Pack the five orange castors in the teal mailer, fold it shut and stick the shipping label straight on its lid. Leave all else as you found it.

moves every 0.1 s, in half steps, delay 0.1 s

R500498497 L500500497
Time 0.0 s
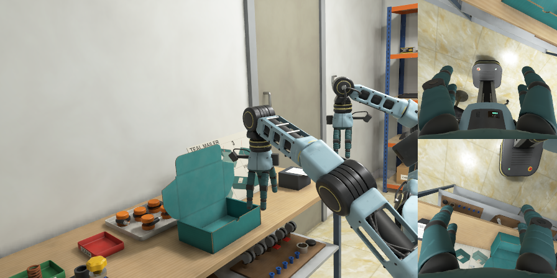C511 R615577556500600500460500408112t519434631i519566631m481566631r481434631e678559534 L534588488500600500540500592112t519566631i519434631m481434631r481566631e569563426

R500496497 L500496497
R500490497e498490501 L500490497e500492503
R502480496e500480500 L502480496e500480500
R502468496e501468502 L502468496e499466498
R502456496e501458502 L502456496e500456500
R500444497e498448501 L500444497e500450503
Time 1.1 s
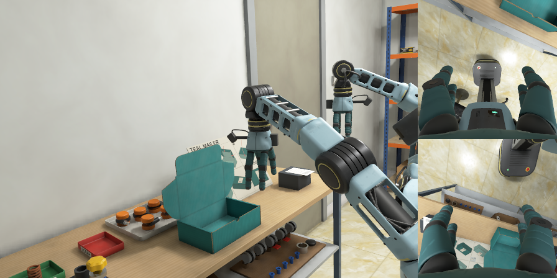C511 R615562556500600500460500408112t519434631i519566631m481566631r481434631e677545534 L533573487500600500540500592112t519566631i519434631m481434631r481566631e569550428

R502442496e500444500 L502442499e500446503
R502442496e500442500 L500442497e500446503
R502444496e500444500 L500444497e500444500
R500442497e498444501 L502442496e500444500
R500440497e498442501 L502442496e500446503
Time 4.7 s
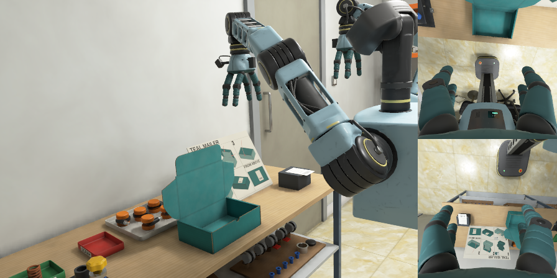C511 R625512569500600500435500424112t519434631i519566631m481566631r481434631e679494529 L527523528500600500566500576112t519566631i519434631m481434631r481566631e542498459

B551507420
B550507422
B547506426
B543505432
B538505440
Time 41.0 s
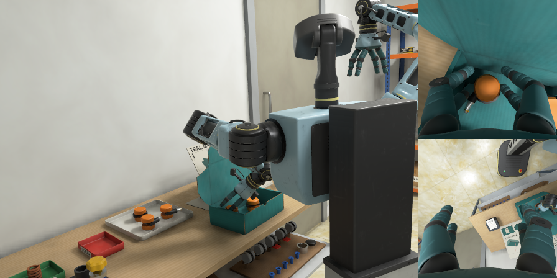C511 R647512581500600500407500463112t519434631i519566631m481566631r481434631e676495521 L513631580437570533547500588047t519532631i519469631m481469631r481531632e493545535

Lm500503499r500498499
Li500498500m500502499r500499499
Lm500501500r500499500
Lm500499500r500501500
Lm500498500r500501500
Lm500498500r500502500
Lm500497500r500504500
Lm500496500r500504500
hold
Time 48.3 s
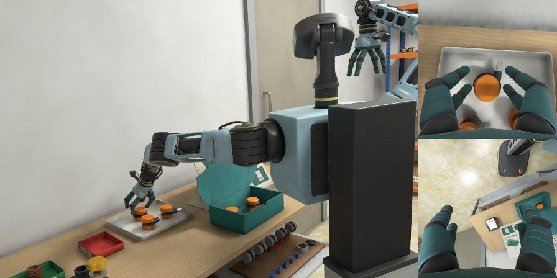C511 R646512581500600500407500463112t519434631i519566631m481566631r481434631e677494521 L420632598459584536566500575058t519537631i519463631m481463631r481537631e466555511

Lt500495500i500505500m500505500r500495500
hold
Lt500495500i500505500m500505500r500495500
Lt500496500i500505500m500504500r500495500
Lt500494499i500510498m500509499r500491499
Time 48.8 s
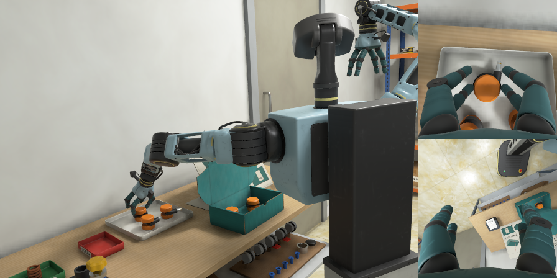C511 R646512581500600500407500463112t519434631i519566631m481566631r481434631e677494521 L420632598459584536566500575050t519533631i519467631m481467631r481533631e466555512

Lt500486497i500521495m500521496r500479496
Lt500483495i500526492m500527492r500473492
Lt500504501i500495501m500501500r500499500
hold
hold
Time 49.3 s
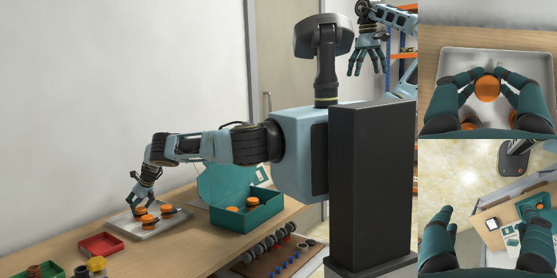C511 R646512581500600500407500463112t519434631i519566631m481566631r481434631e677494521 L420632598459584536566500575023t519522629i519483628m481469631r481531631e466555512

Lt500504501m500502500
Lm500503500
Lr500497500
L500486497
L500462497m500504500
L506430491500498500500r500496500
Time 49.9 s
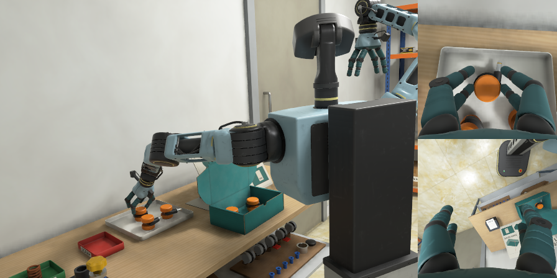C511 R646512581500600500407500463112t519434631i519566631m481566631r481434631e677494521 L420632598459584536566500575042t519530631i519471631m481469631r481531631e466555511

L518402477499494498500
L538396456495486496500m500505500e471430449
L559410431491478494500r500495499e472432439
L575430413489470491500e475444437
L585446401488466489500m500505499e478456435
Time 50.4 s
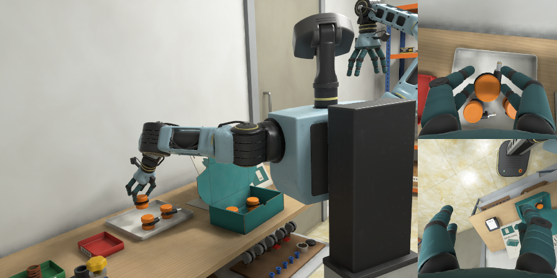C511 R646512581500600500407500463112t519434631i519566631m481566631r481434631e677494521 L425616592458585532561500579042t519530631i519471631m481469632r481531632e461544503

L588454396486464490500r500494499
L590458392485464489500
L590458392485464489500m500506499
L592458394485464489500
L590458395485464489500m500506498
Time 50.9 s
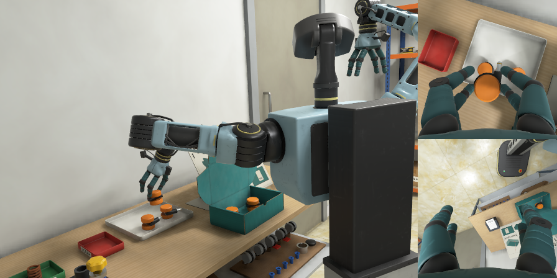C511 R646512581500600500407500463112t519434631i519566631m481566631r481434631e676494521 L442606572459590515541504591042t519530631i519471631m481469632r481531631e457537490

L592460394485464489500r500493498
L594460397485462489500m500507498e498488470
L599462401486462490500e500484476
L606464408484460492500
L614468419485460493500r500493499
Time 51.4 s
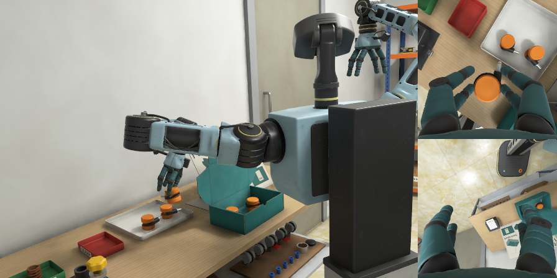C511 R646512581500600500407500463112t519434631i519566631m481566631r481434631e676494521 L460598551463593498518510598042t519530631i519471631m481469631r481531631e456535481

L624474440488460496500r500492499
L633484463490460500500m500508499
L637496494492462503500
L637506524497466507500e549464629
L629516551501472509500e565470640
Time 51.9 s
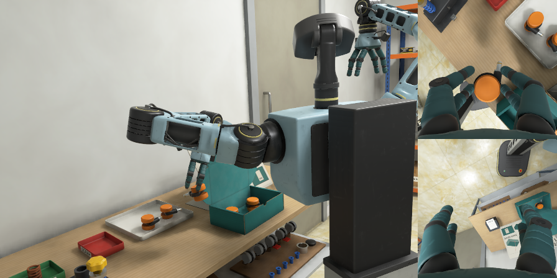C511 R646512581500600500407500463112t519434631i519566631m481566631r481434631e676494521 L485594540467593482492516598042t519530631i519471631m481469631r481531631e459531489

L620524572504478512500r500491499e584478647
L608530588506484513500
L599536599508488514500m500509499
L588538607509490516500
L581542612510494517500
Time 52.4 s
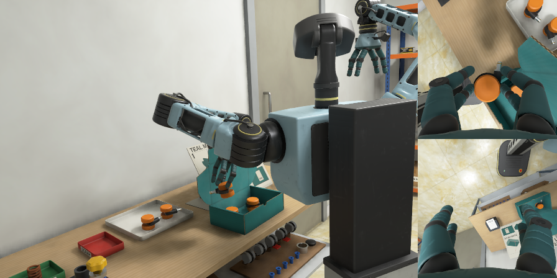C511 R646512581500600500407500463112t519434631i519566631m481566631r481434631e676494521 L508598555462590479476513596042t519530631i519471631m481469631r481530631e474527517

L576542615510496517500r500491498
L571542614512498516500r500490498
L563538603510498515500m500510498
L550530585509498513500
L536522558509500509500
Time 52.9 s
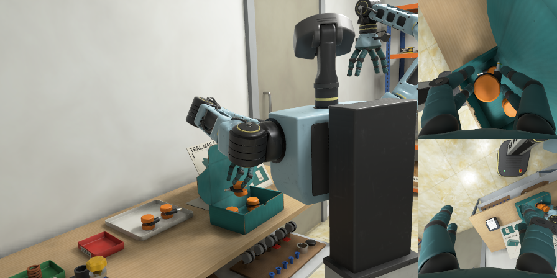C511 R647512581500600500407500463112t519434631i519566631m481566631r481434631e676494521 L522606578452585481471505596042t519530631i519471631m481469631r481530631e498534536

L520512532
Lr500490498
L502500503503500500500
Lm500511498
Lr500489498
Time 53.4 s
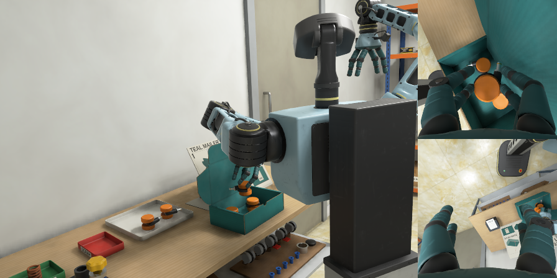C511 R646512581500600500407500463112t519434631i519566631m481566631r481434631e676494521 L527609586448584484471500596042t519530631i519471631m481470631r481530631e507538540

Lm500511497
hold
hold
hold
L497498495m500511498
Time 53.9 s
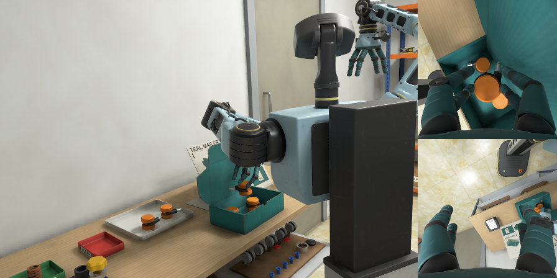C511 R647512581500600500407500463112t519434631i519566631m481566631r481434631e676494521 L527609586448584484470500595042t519530631i519471631m481470631r481530631e507538540

hold
Lr500488498
Lm500512498
L499500498
hold
L499504498
L499522498r500488497
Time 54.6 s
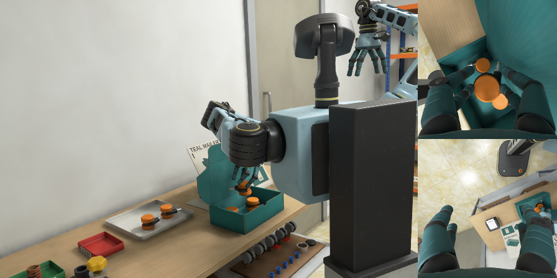C511 R647512581500600500407500463112t519434631i519566631m481566631r481434631e676494521 L527609586448584484470500595042t519530631i519471631m481470631r481530631e507538540

L499546498
L499574498r500487497
L499592498m500513498
L499590498
L499578498
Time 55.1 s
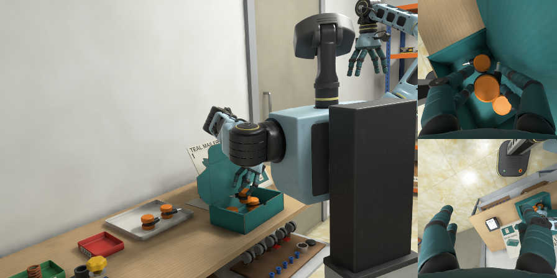C511 R647512581500600500407500463112t519434631i519566631m481566631r481434631e676494521 L526619586448584483470500595042t519530631i519471631m481469631r481530631e509544541

L500560497
L500544497t500506500i500494500m500507498r500493498
Lt500508500i500491500m500504499r500497499
L499512496m500503499r500498499
Lm500502499r500499499
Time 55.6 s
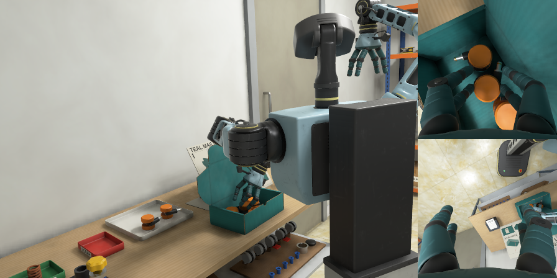C511 R647512581500600500407500463112t519434631i519566631m481566631r481434631e676494521 L526632586448584484470500595051t519534631i519467631m481469631r481531631e512552542

Li500498500m500500499r500500499
Lm500499500r500501500
L499498498m500498500r500501500
Lm500497500r500502500
Lm500495500r500503500
Lr500504501
Lm500496501
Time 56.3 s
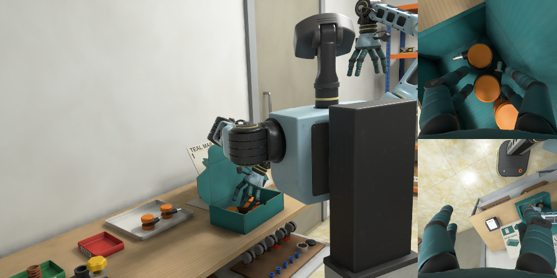C511 R647512581500600500407500463112t519434631i519566631m481566631r481434631e676494521 L526632586448584484470500595058t519537631i519463631m481465631r481534630e512552541

hold
Lr500501500
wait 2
L499472498
L497442495m500501500
L492406481499504496500
L482388464499510491500
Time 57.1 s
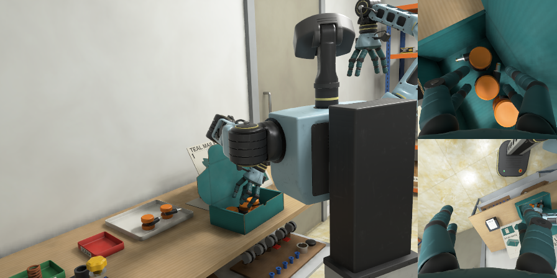C511 R647512581500600500407500463112t519434631i519566631m481566631r481434631e676494521 L526627586448584484471500596058t519537631i519463631m481462631r481537631e511550541

L469384436496520483500
L457392411494526477500
L448402392493532473500
L445408384494534470500
L440412383494536470500e373446379
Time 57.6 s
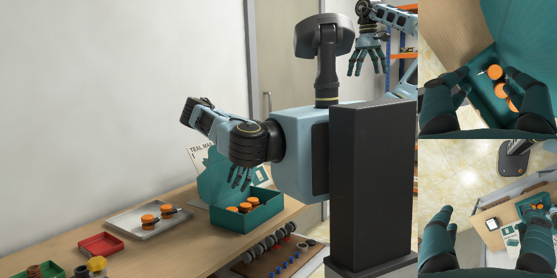C511 R646512581500600500407500463112t519434631i519566631m481566631r481434631e676494521 L520606572457590490486504599058t519537631i519463631m481463631r481537631e491533532

L433414388494538470500
L417418397493538473500
L404422409494538475500
L385432427498538480500
L372442446500536483500
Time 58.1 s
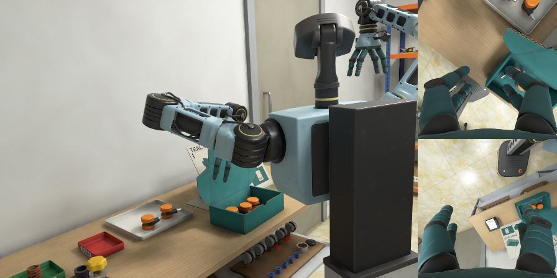C511 R647512581500600500407500463112t519434631i519566631m481566631r481434631e676494521 L505589552474597497514507599058t519537631i519463631m481463631r481537631e466526504

L360456469504534488500
L355468489504532492500
L354484512508532497500
L358502534511534502500e491526443
L368524556514536510500
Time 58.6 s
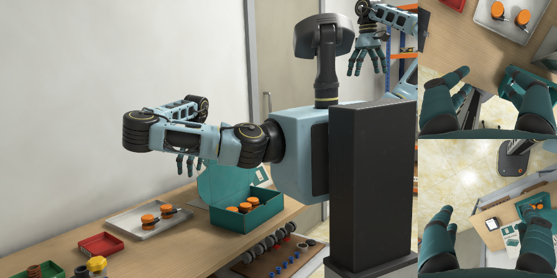C511 R646512581500600500407500463112t519434631i519566631m481566631r481434631e676494521 L480582548482598504535502594058t519537631i519463631m481463631r481537631e456534477

L385544573518540515500
L406560588520544518500
L422572597521546519500
L438582603521546519500
L450588606522546521500
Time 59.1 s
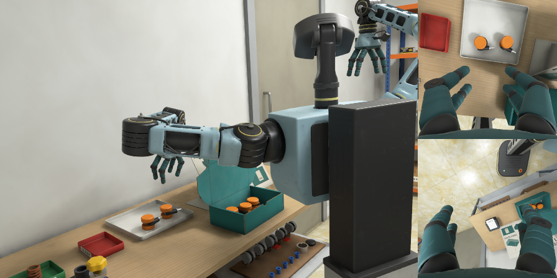C511 R646512581500600500407500463112t519434631i519566631m481566631r481434631e676494521 L457592565479595522562496579059t519537631i519463631m481463631r481537631e456537477

L461592608522546521500
L470594610522546521500e510522569
L476596608522544521500
L482594603522542521500
L486582588519536521500
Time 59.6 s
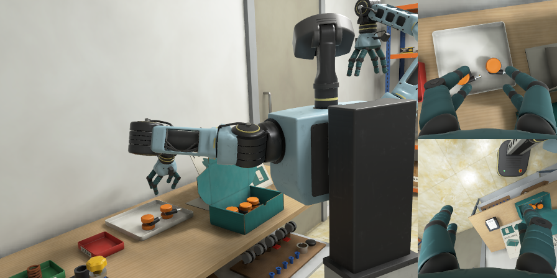C511 R646512581500600500407500463112t519434631i519566631m481566631r481434631e676495521 L449610588476588541583497556059t519537631i519463631m481463631r481537631e457541490

L492566569516528516500
L497542544510518510500
L499522520506510505500
hold
hold
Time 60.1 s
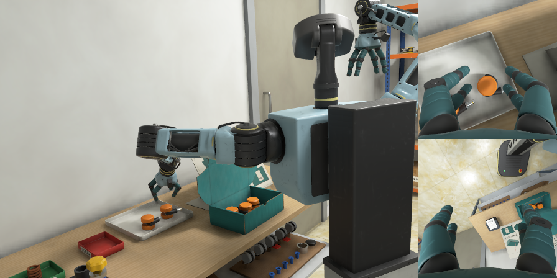C511 R646512581500600500407500463112t519434631i519566631m481566631r481434631e676495521 L448621599477583551591500542059t519537631i519463631m481463631r481537631e460547500

hold
hold
L498516501
L498534501501500502500
L498548501
L500550500
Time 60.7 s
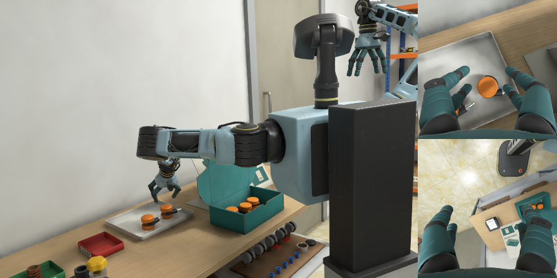C511 R646512581500600500407500463112t519434631i519566631m481566631r481434631e676495521 L447623600476582552591500541059t519537631i519463631m481463631r481537631e460548500

L500542500
L502532499
L500520497
L503510498
L502504499
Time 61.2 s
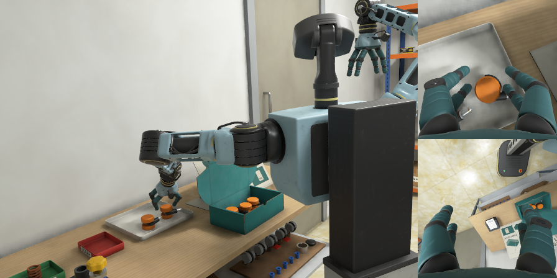C511 R646512581500600500407500463112t519434631i519566631m481566631r481434631e676495521 L447631600476582552591500541059t519537631i519463631m481463631r481537631e461552503

hold
hold
Lt500495500i500505500m500505500r500495500
hold
Lt500495500i500505500r500495500
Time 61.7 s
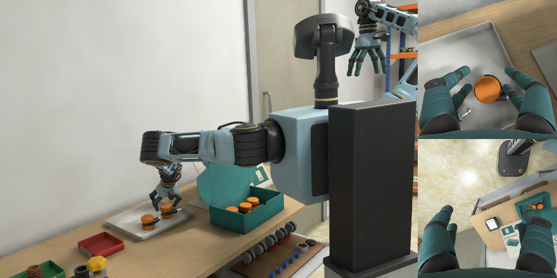C511 R646512581500600500407500463112t519434631i519566631m481566631r481434631e676495521 L447632600476582552591500541055t519535631i519464631m481465632r481535631e461552503

Lt500496500i500505500m500505500r500495500
Lt500494499i500509499m500510498r500491499
Lt500498500i500503500m500503500r500497500
Lt500494499i500509499m500510498r500490498
Lt500501501i500498501m500501500r500498500
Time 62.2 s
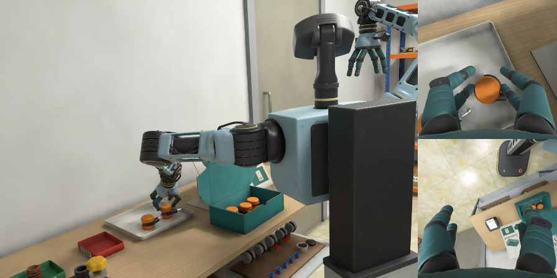C511 R646512581500600500407500463112t519434631i519566631m481566631r481434631e676495521 L447632600476582552591500541040t519529631i519472631m481469631r481531631e461552503

Lm500502500
Lr500498500
Lt500501500i500498500r500497500
Lm500504499
hold
Lr500496500
Lm500504499r500496499
L503498498m500505499r500495499
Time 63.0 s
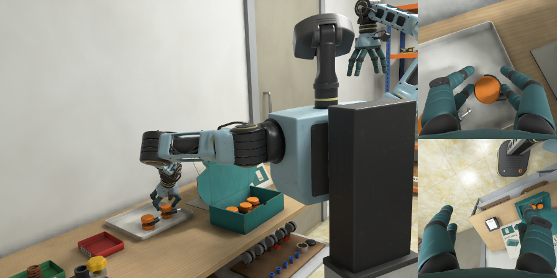C511 R646512581500600500407500463112t519434631i519566631m481566631r481434631e676495521 L447632600476582552591500541043t519529631i519471631m481469631r481531632e461552503

hold
hold
Lm500506499r500495499
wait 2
L500472497r500494499
L502444496m500507500
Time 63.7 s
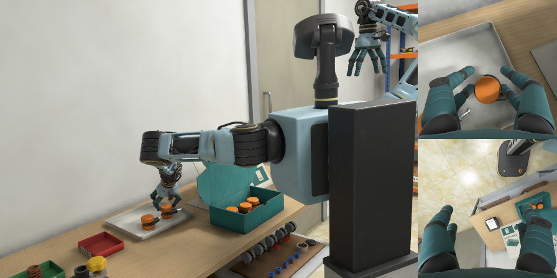C511 R646512581500600500407500463112t519434631i519566631m481566631r481434631e676495521 L448632600476582552591500541043t519529631i519471631m481469631r481531631e461552503

Re498498501 L504406488499500498500e488456472
L509384474494498499500m500507499e485448462
L516376450489494495500r500493499e483442448
L523380428482490495500
L527386413478488493500m500507499
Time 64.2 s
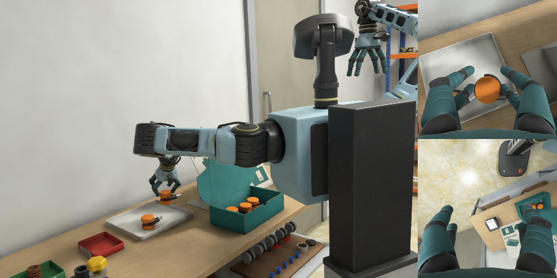C511 R646512581500600500407500463112t519434631i519566631m481566631r481434631e676494521 L449613595476584549590501543043t519529631i519471631m481469631r481531631e459544497

L531390405475488493500
L533392401475488493500m500508499r500492499
L533394398474488491500m500508498r500492498
L533394398473486492500
L538396397473486492500r500491498
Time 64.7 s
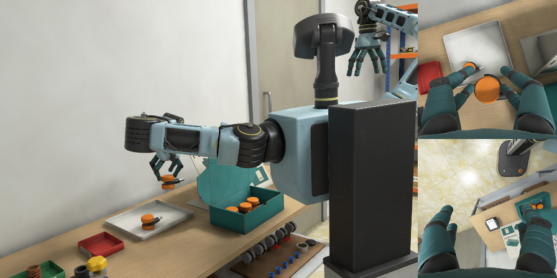C511 R646512581500600500407500463112t519434631i519566631m481566631r481434631e676494521 L455591576477591534587504550043t519529631i519471631m481470631r481531631e456537483

L550404401474484494500
L568414406478484496500m500509499
L593438420484484499500e505472487
L614466437492482499500
L630502462500484503500m500509498r500490499
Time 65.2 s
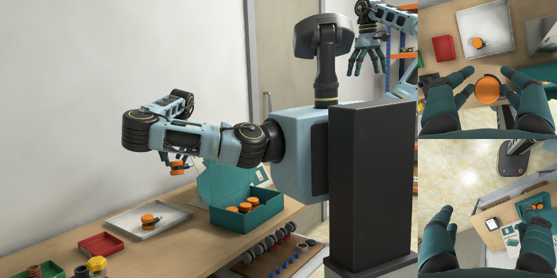C511 R646512581500600500407500463112t519434631i519566631m481566631r481434631e676494521 L468574558477595519581508558043t519529631i519471631m481469631r481531631e456533476

L636530485505486504500
L634552506512488506500m500510498
L629566519516490506500r500490498
L623578528519492506500e532476605
L620584535520494508500r500489498
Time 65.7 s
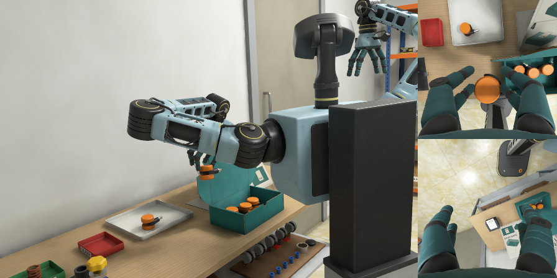C511 R646512581500600500407500463112t519434631i519566631m481566631r481434631e676494521 L493582557470593522575508566043t519529631i519471631m481470631r481531631e459528486

L616588540523496508500
L613590543523496508500
L609590543523498508500
L606586543522498507500m500511498
L591576536521498505500
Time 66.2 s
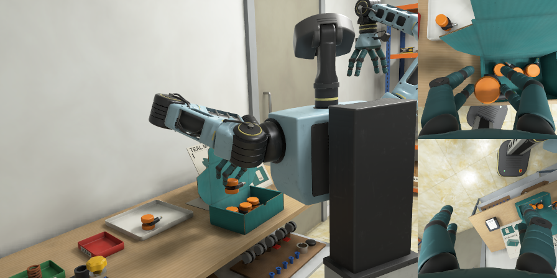C511 R646512581500600500407500463112t519434631i519566631m481566631r481434631e676494521 L513597565463587533572504569043t519529631i519471631m481470631r481531631e470526511

L573560527517498503500
L546538517511500502500r500488498
Lr500488497
hold
hold
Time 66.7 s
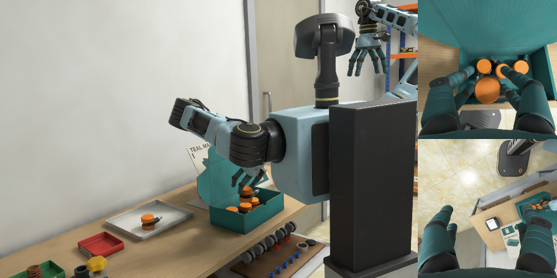C511 R647512581500600500407500463112t519434631i519566631m481566631r481434631e676494521 L527609571460582541571500570043t519529631i519471631m481470631r481530631e482532527

Lr500488497
Lm500512498
hold
hold
L498498497
Lm500513497
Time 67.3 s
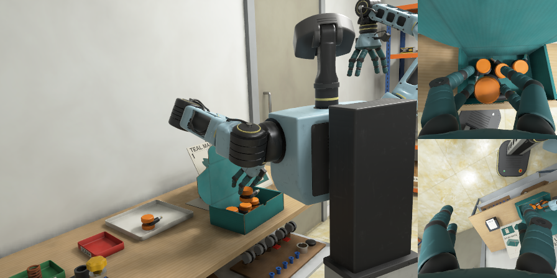C511 R647512581500600500407500463112t519434631i519566631m481566631r481434631e676494521 L527609571460582541572500570043t519529631i519471631m481469631r481530631e482532527

Lr500487498
hold
hold
L497522500m500513497r500487497
L497548502
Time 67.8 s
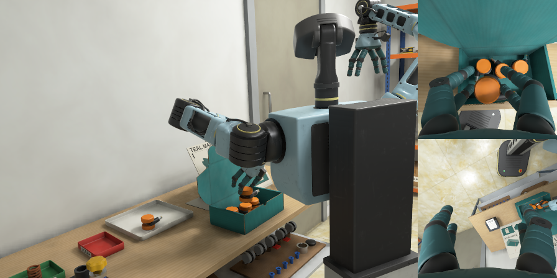C511 R647512581500600500407500463112t519434631i519566631m481566631r481434631e676494521 L527609571460582541572500570043t519529631i519471631m481470631r481530631e482532527

L497578502500498500500e521538522
L498594504
L498592501m500514497r500486497
L499578498
L499560496
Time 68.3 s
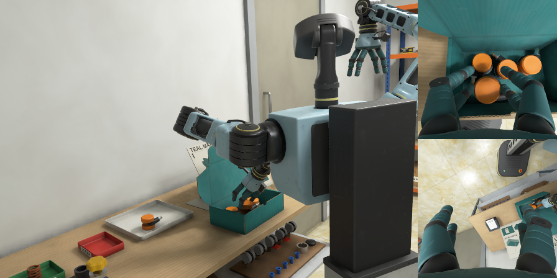C511 R647512581500600500407500463112t519434631i519566631m481566631r481434631e676494521 L526625573459582540571500571043t519529631i519471631m481470631r481530631e485540531

L499544496t500506500i500494500m500508498r500492498
L500526497t500508500i500492500m500505499r500495499
Lm500503499r500497499
Lm500502499r500498499
Lm500501499r500499499
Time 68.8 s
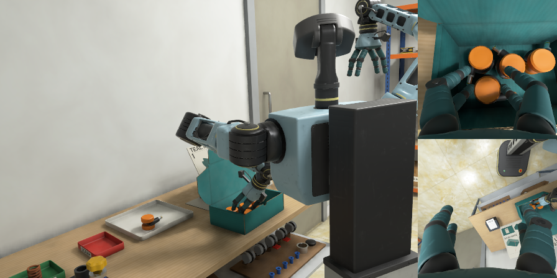C511 R647512581500600500407500463112t519434631i519566631m481566631r481434631e676494521 L526632572460582541571500571056t519537632i519464631m481469631r481531631e487545532

Lm500500499r500500499
Lm500499500r500501500
Lm500498500r500502500
Lm500497500r500502500
Lm500496501r500504501
Lm500496501r500504501
hold
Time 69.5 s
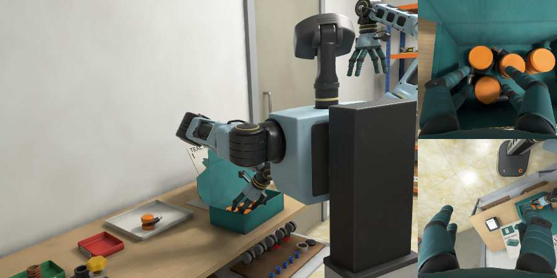C511 R647512581500600500407500463112t519434631i519566631m481566631r481434631e676494521 L526632572460582541571500571058t519537631i519463631m481465631r481535631e487545532

Lm500498500r500502500
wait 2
L499474496
L498446497
L490412492499500498500
L477390485495498496500
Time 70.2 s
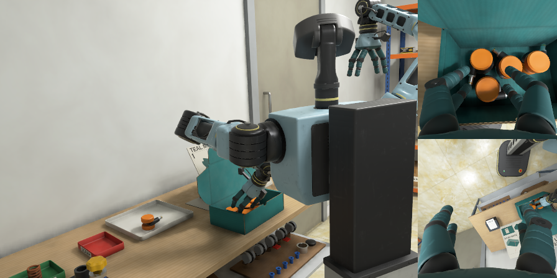C511 R647512581500600500407500463112t519434631i519566631m481566631r481434631e676494521 L526627572460582541571500571058t519537631i519463631m481462631r481537631e486543531

L453384472490498492500
L432388460485496489500
L415396452482496485500e412444386
L407400448481494484500e418454374
L406402446481494484500
